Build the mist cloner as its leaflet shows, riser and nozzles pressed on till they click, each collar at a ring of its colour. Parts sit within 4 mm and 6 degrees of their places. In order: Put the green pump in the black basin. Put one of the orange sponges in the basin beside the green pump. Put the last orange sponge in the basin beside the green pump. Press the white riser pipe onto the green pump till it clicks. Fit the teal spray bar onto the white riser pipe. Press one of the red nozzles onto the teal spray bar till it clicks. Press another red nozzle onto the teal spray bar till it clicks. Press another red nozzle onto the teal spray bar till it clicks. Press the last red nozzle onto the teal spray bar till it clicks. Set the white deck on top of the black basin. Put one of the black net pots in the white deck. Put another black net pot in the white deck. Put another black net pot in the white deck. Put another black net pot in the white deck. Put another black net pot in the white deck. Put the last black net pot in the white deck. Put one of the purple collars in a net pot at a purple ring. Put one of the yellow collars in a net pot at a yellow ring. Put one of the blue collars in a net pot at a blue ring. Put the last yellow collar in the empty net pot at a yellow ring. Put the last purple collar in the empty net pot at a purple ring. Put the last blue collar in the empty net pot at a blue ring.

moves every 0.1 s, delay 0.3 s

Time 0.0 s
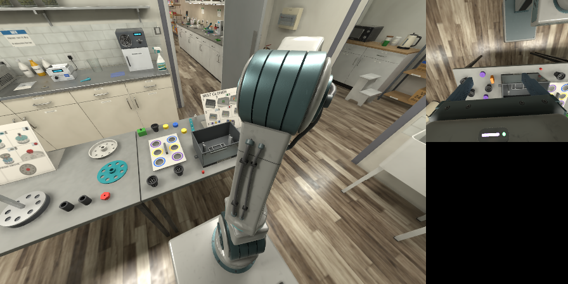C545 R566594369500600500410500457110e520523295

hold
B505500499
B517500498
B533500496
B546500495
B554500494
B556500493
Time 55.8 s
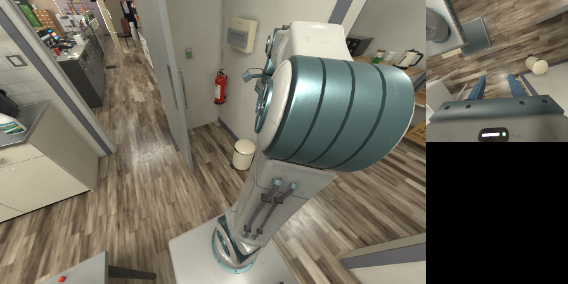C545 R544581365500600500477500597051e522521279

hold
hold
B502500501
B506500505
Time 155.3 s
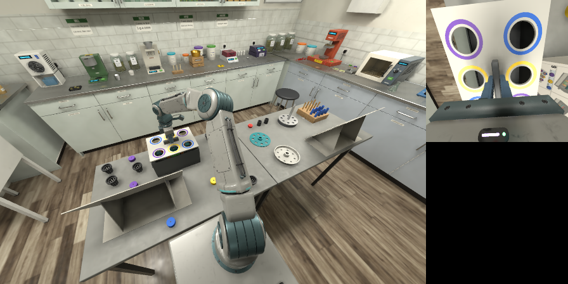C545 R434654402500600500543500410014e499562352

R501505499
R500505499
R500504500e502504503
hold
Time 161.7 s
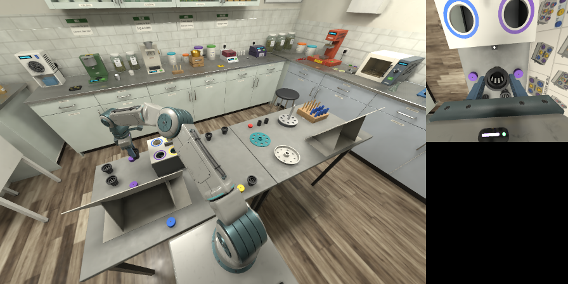C545 R388649378500600500543500410054e466573344

R549489503
R544497503499500500500
R532508503
R520516502
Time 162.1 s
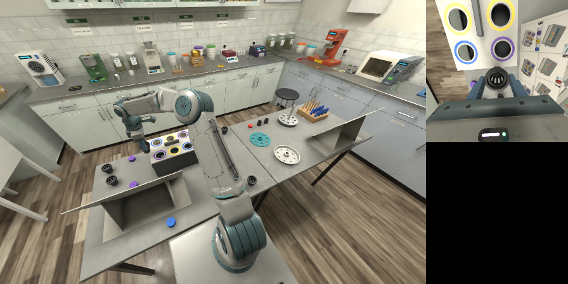C545 R408638380499600501543501409054e483557343

R510518501
R503514500
R501507500
R500502500
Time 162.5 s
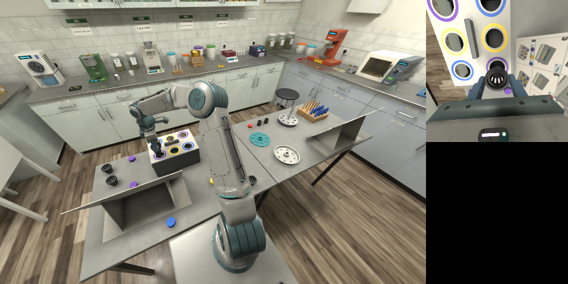C545 R420642381499600500543500410054e493552342

hold
hold
R499507500
R499514500
R500520500e499509508
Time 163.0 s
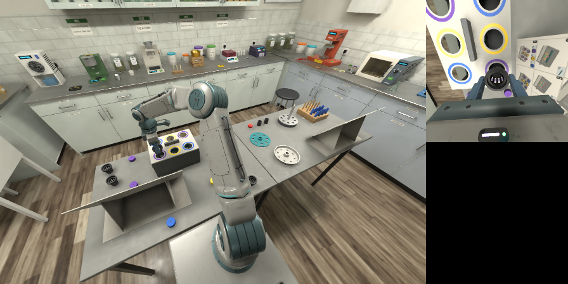C545 R421645381499600500542500409054e493553343

R500521500
R500519500
R500516500
R500511500
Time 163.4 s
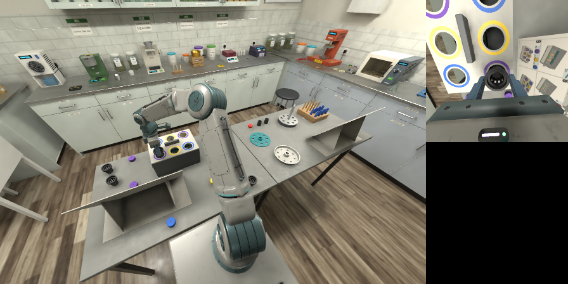C545 R421652381500600500543500409054e493555345

R500508500
hold
hold
hold
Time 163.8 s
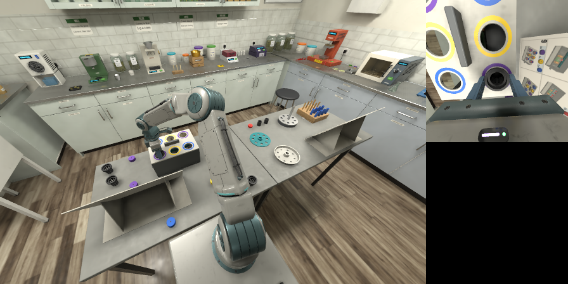C545 R421658381499600500542500409054e492558347

R501500501500500500514
R501500500500500500512
R500500500
R500500500
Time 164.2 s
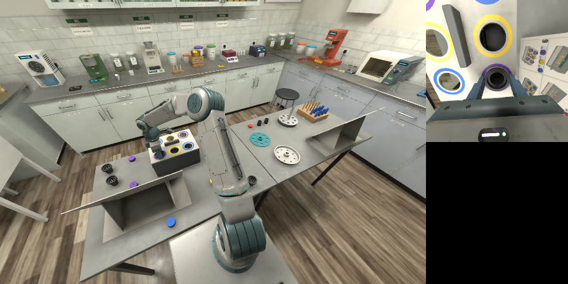C545 R421658381500600500543500409068e491558347

R500496500
R500489500
R493482497500501501510
R482479493
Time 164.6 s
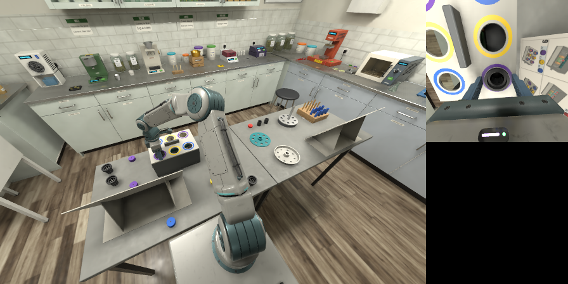C545 R421658381500600500543500409066e492558347

R469485488499502501500
R459496484499503502500
R454507482499503502500
R453514482499504502500
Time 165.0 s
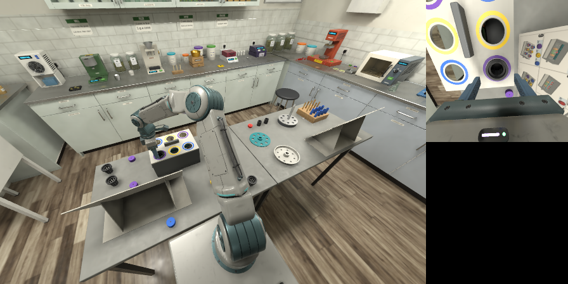C545 R413650378498600499541500409076e488557345

R453517482499504503500
R453517483499504503500e468525498
R454517483499504503500e468527497
R454518483500504503500
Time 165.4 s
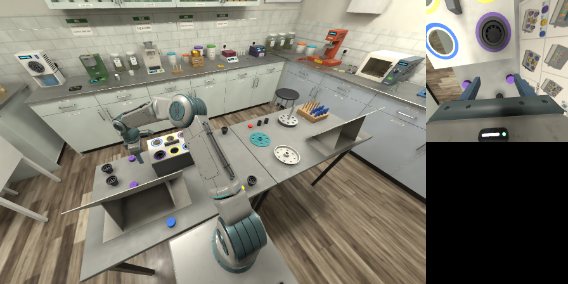C545 R394655370495600498536500407076e474564344

R454519482500504504500
R454518482499504504500
R457518484499503503500
R461519486500502502500
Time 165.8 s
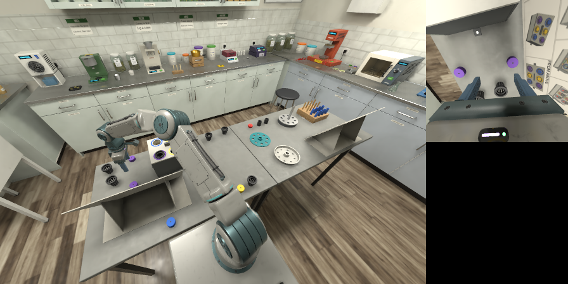C545 R377662364492600497531500405076e463573342

R468518488500502502500
R476517491500502502500
R484515494
R491513497500501501500
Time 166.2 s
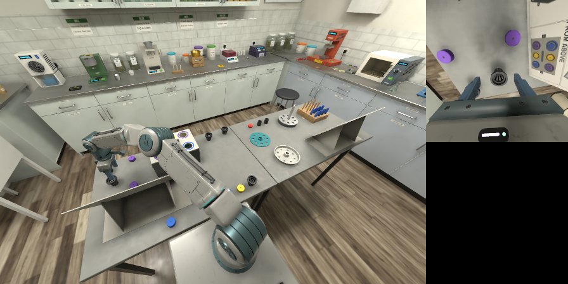C545 R359670357488599496527500404076e449587337

R496508498
R499503500
hold
R500500500
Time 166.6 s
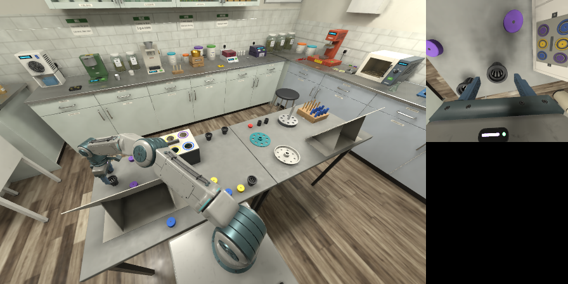C545 R353676355487599496525500403076e443596332

hold
R499502500
R497506499
R496511498
R497513499
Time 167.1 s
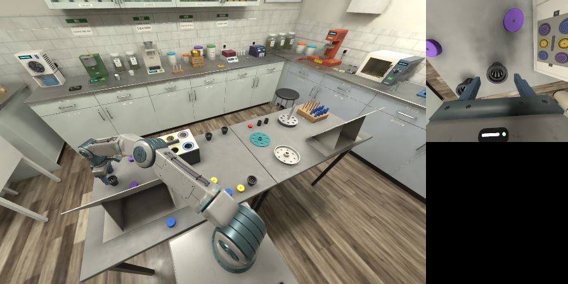C545 R352677355486599496525500403076e442597332

R498513499
R499509500
R500505500
hold
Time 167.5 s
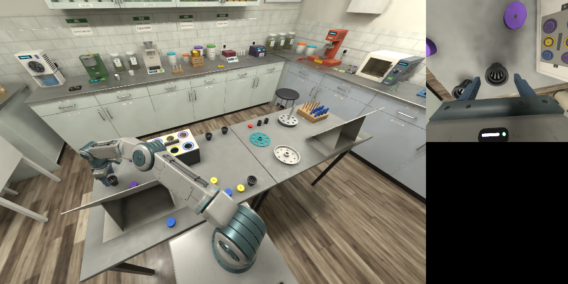C545 R351682354486599496525500403076e441601331

hold
R501500500500500500472
hold
hold
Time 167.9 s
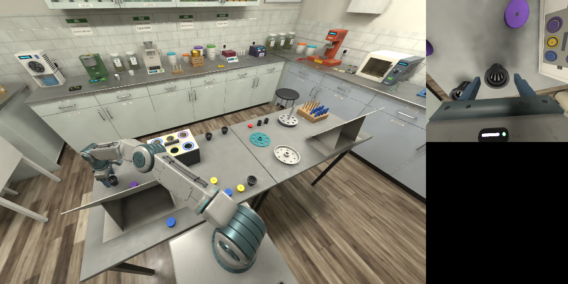C545 R351683354486599496525500403076e440602331

hold
hold
R500500500500500500493
R500500500500500500504
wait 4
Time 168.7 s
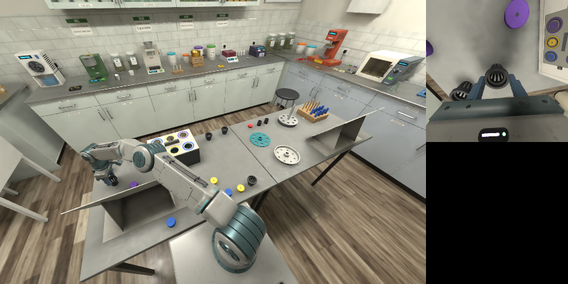C545 R351683354486599496525500403054e440602331

R500491500
R500481500
R501467500
R502457501
R506451505
R513450511500501500500e515472507
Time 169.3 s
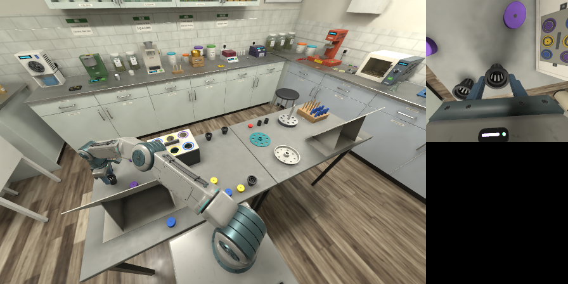C545 R351678354486599496525500403054e441599331

R522455520
R530462527500502500500
R535471531
R538478534
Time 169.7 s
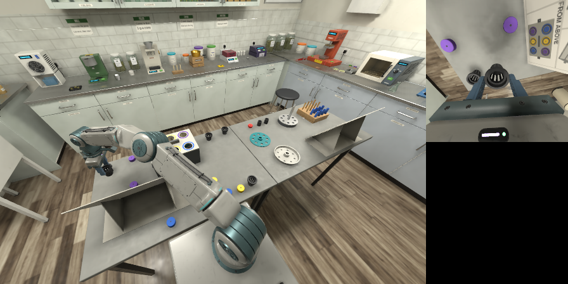C545 R355657358486599497524500403054e445588332

R540484536500501500500
R541487537499502500500
R541490536499502499500
R541492537500502499500
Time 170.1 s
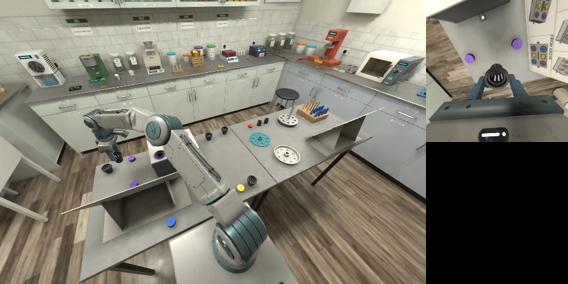C545 R372645373486599497522501403054e461574341

R541493537e530494516
R542493537500501500500
R540496536500502500500
R536498533
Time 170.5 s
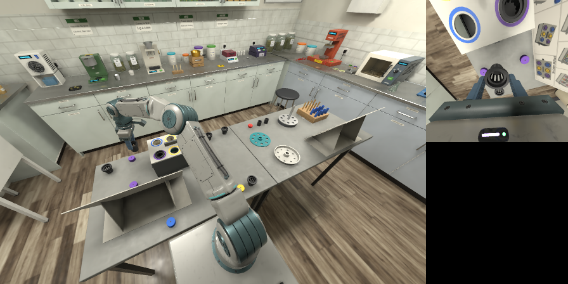C545 R389641389486599497520500402054e474570347

R529503526
R523507520
R513510512
R506511505
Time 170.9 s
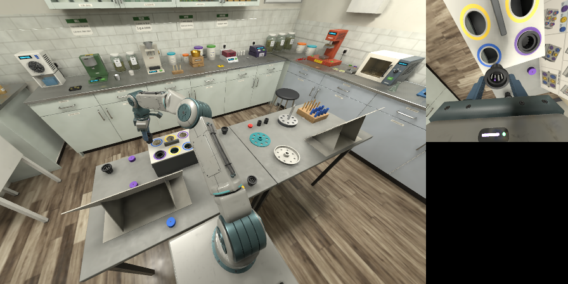C545 R403641401486599498518500402054e481569351

R501507501
hold
R500500500
hold
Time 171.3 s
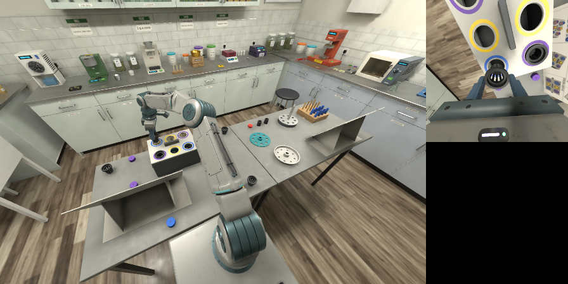C545 R408645406486599497518500402054e485571354

R500501500
R500506500
R500513500
R500519500
R500521500
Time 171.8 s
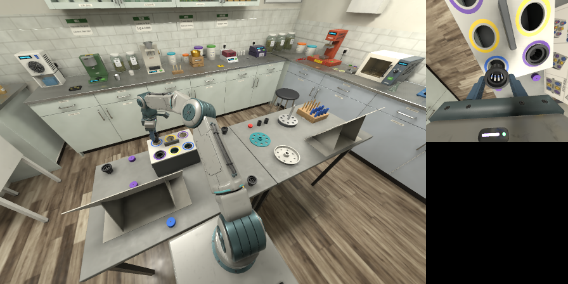C545 R408645406486599498518500402054e485571354

R499519500
R500516500
R500512500
R501508500
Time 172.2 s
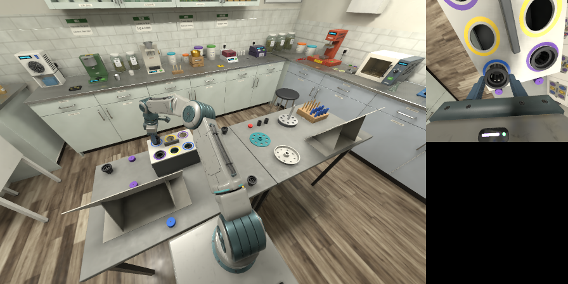C545 R408654406486599497518500402054e484575355

R500504500
hold
hold
R500500500500500500514
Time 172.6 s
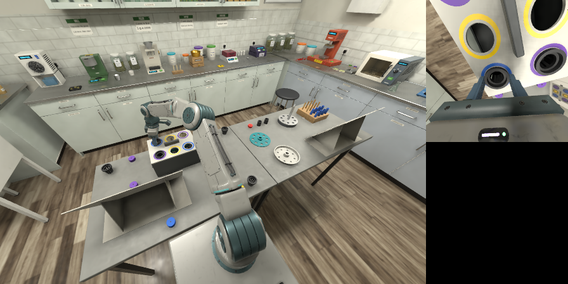C545 R408658406486599498518500402054e484576356

R500500500500500500512
hold
hold
R500495500
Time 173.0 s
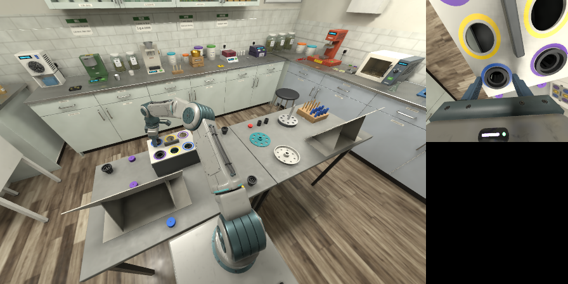C545 R408658406486599497518500402068e484576356

R501487500
R505478503500501500510
R514470507500502499500
R525470514500502499500
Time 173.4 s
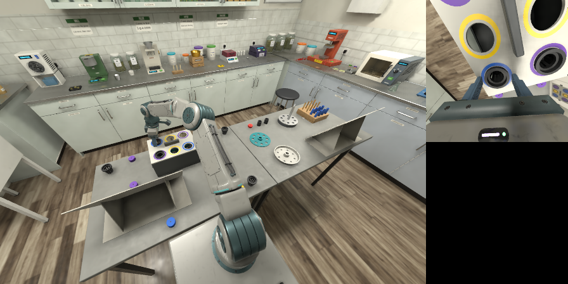C545 R408656406486599498518500402066e484575356

R537479520500503498500
R546490524500503498500e527494505
R548499526500503498500e527499507
R549505526500504498500e525501507
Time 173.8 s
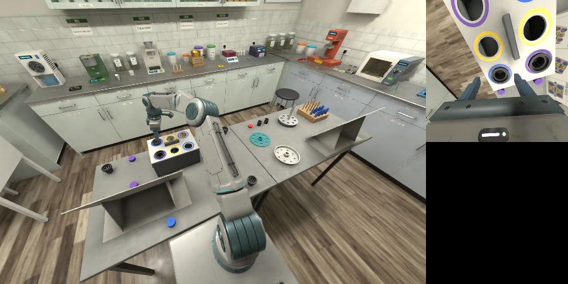C545 R416645410487599498516500401076e488571355

R548509525500505497500e523504507
R547511525500504497500e520506507
R547512526500504498500e519507507
R548513526501504498500e519508507
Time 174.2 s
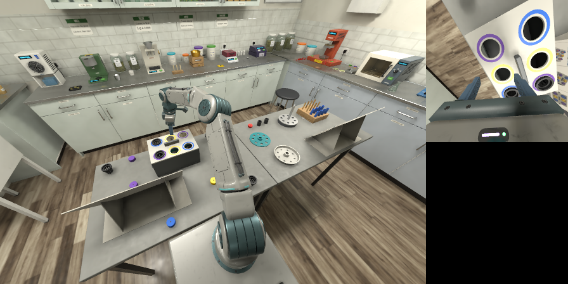C545 R438646422491600499509500400076e501570358

R548513525501505497500e518510507
R547513525500505497500
R546515525500504498500
R545519524500504498500
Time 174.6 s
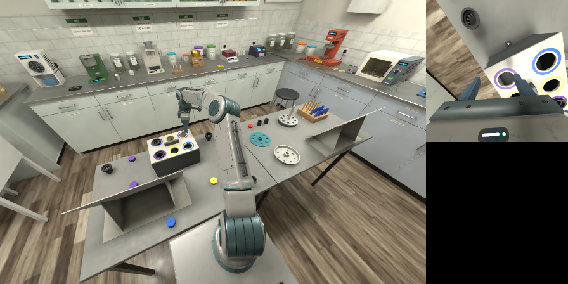C545 R459651433494600500503500400076e509573361

R544523523500504498500
R540526521500503497500
R534530518500503498500
R526530514500503498500
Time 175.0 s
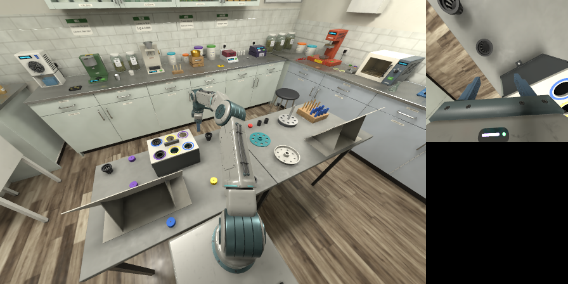C545 R478659444497600500497500400076e515582365

R517529509
R509524505501501499500
R504518502
R502510501
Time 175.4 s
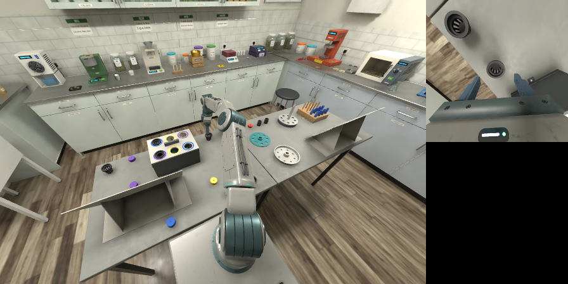C545 R489671450499600499493499400076e516592368

R500504501
hold
hold
R500500499
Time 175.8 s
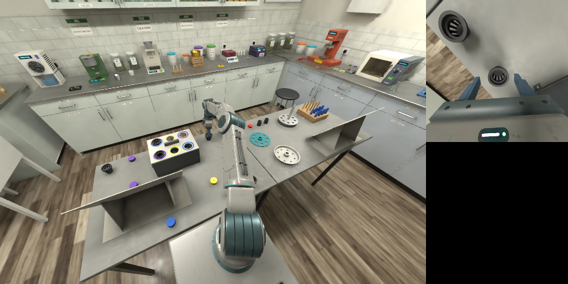C545 R491677450500600500492500400076e517595369

hold
hold
R497504499
R494509498
R494513498
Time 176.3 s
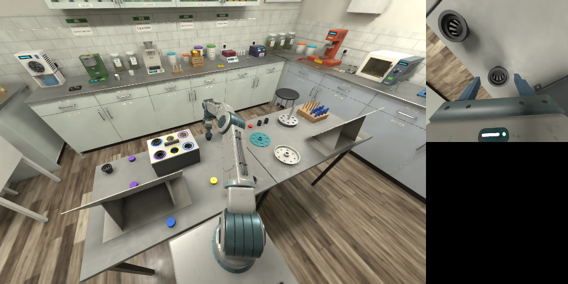C545 R490677450500600500493500400076e517595369

R497513499
R499511499
R499507499
R499504500
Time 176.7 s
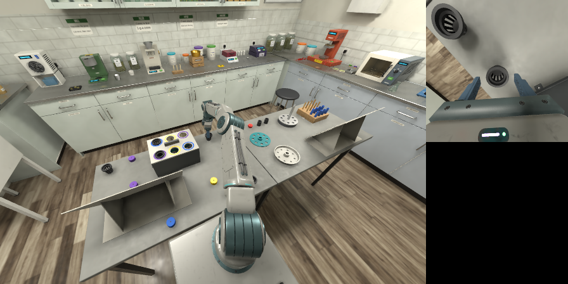C545 R489680450500600500493500400076e516596369

R500501500
hold
R500500500500501500472
R500500500
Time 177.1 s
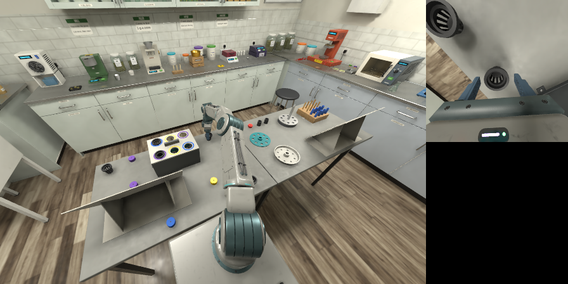C545 R488683449500600500492500400076e515598370

hold
hold
hold
R500500500500499500493
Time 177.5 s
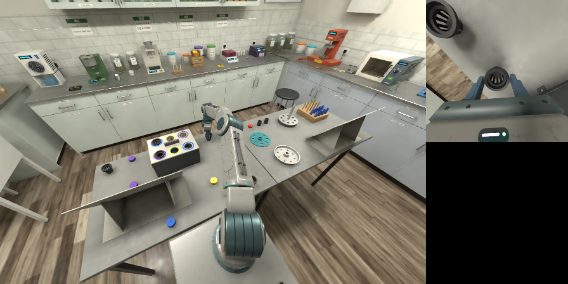C545 R488684449500600500492500400054e515598370

hold
R500500500500500500500
hold
R500498500
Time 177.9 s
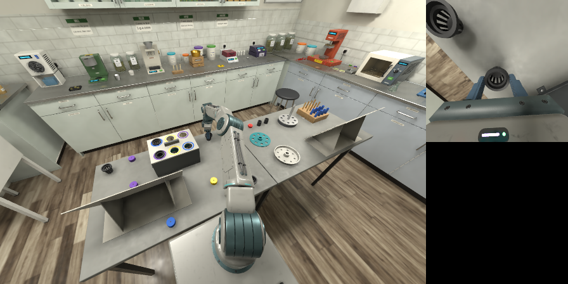C545 R488683449500600500492500400054e515598370

R500492500
R500483500
R500469500
R499458499e504480495
R496451497
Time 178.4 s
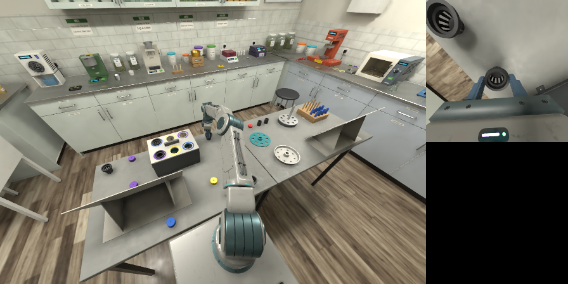C545 R488681450500600500492500400054e515598369

R491449494
R482451489
R473457483
R465466478
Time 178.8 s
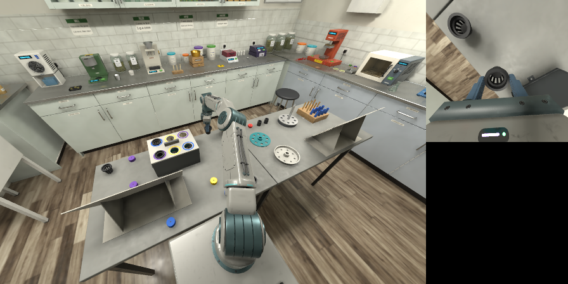C545 R487663449500600501492500400054e516589367

R459474475
R455482473
R454487472
R457492474
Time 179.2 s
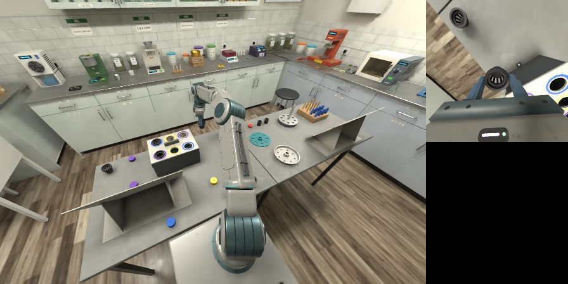C545 R473645440500600500492500400054e511574361

R461495476499501500500
R467500480
R474505484e492499498
R486509491e498502500
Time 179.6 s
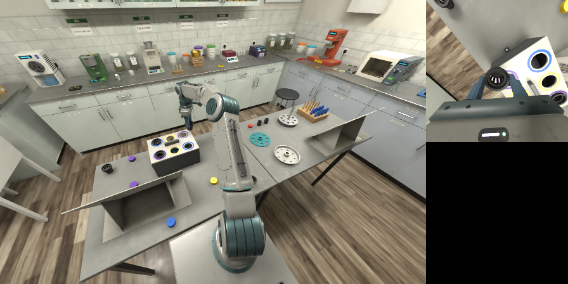C545 R454641429500600500492500400054e503568357

R495510496
R499507499
hold
hold
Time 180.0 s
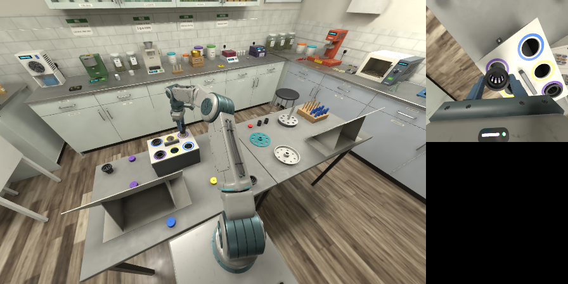C545 R447644424500600500491500400054e501568357

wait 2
R500507500
R500514500
R500520500
R500521500
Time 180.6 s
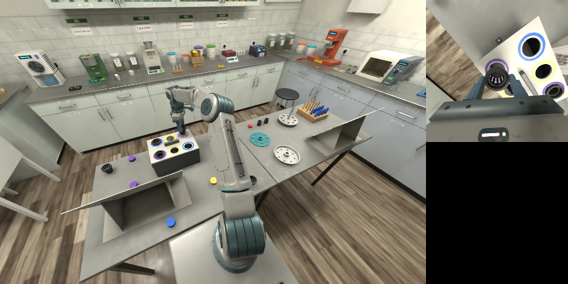C545 R447645424500600499491499400054e501568357

R500519500
R500516500
R500512500
R500508500
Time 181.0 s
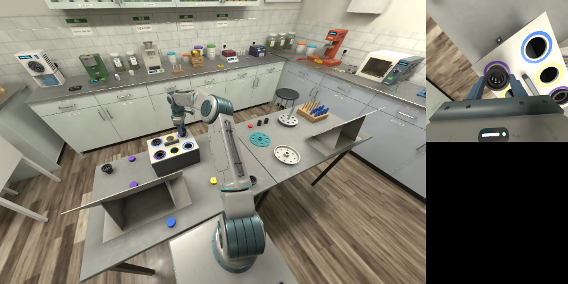C545 R447654424500600499491499400054e500571359

hold
hold
hold
R500500500500500500514
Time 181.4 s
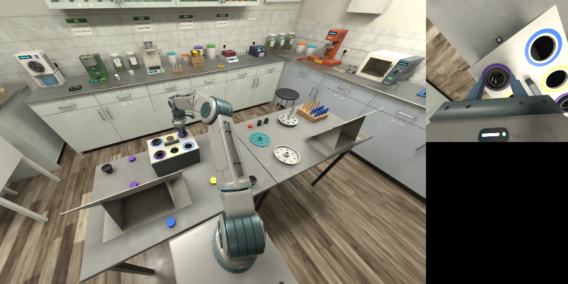C545 R447658424500600499491499400054e500573359

R500500500500500500511
hold
hold
R500496500
R501488500500501500500
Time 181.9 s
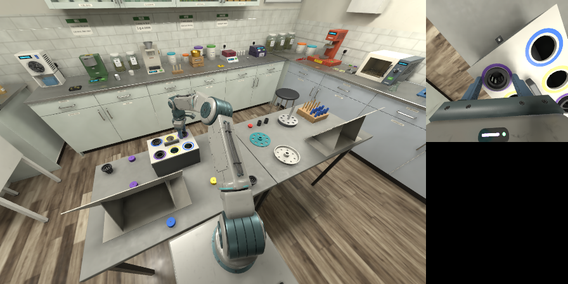C545 R447658424500600499491499400065e500573359

R507481504500504501511
R518478510500508502500
R530483518501512503500
R539494523501516503500
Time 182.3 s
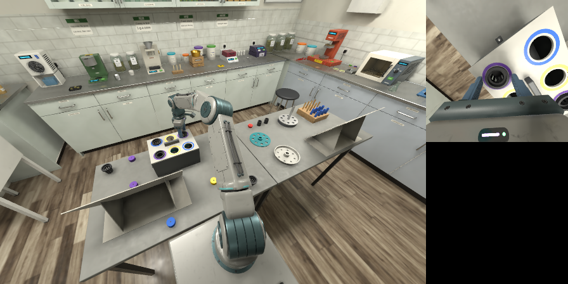C545 R447655424500600500490500400068e500572359

R542504525501518504500
R540510524501518504500
R538512523502518503500
R536513522502518503500
